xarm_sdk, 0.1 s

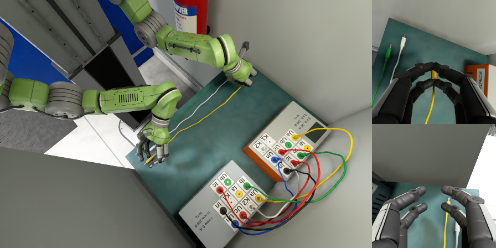R 365 -157 88, 22 -76 -61, -97 -13 -19, 27, tips 19 -21 146, 18 22 147, -18 22 147, -18 -21 146. L 447 324 113, 30 46 -84, 93 5 36, 0, tips 19 3 145, 18 -6 146, -18 -7 146, -18 8 146. Base. Camera 542 -99 746, -24 19 -95, 76 65 -6
right.set_servo_cartesian([364.7, -157.4, 88.3, -162.6, -50.5, -95.8])
right.set_gripper_position(183)
right.move_thumb(18.9, -21.3, 146.5)
right.move_index(18.4, 21.8, 146.5)
right.move_middle(-18.4, 21.6, 146.5)
right.move_ring(-18.4, -21.1, 146.4)
left.set_servo_cartesian([447.1, 323.9, 113.2, 156.9, -24.2, 103.0])
left.set_gripper_position(0)
left.move_thumb(18.6, 2.6, 144.7)
left.move_index(18.4, -5.9, 145.8)
left.move_middle(-18.4, -7.5, 146.2)
left.move_ring(-18.4, 7.6, 146.0)
base.move(0.0, 0.0, 0.0)

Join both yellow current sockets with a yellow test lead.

right.set_servo_cartesian([351.2, -156.3, 71.7, -170.3, -56.9, -88.6])
right.move_index(18.4, 21.3, 146.5)
right.move_middle(-18.4, 21.3, 146.5)
right.move_ring(-18.4, -21.4, 146.5)
left.set_servo_cartesian([454.4, 318.0, 115.2, 156.7, -20.5, 105.1])
left.move_thumb(18.9, -32.8, 115.3)
left.move_index(18.4, 44.0, 96.3)
left.move_middle(-18.4, 43.9, 96.5)
left.move_ring(-18.4, -43.2, 97.4)
